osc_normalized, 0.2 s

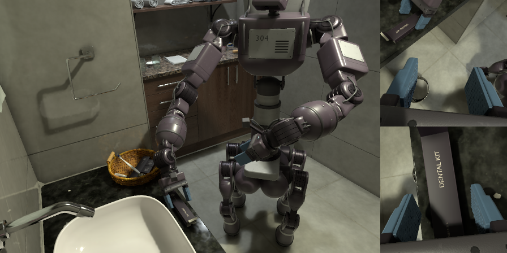R 740 -272 36, 45 45 -77, 71 -70 1, 66. L 664 -47 232, -9 -77 -63, -99 11 1, 63. Camera 1478 51 771, -84 -29 -46, -30 95 -6

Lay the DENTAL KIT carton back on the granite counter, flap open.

[-0.069, -0.032, 0.174, 0.000, 0.000, 0.000, -0.40, 0.000, 0.001, 0.000, 0.000, 0.000, 0.000, -0.33]
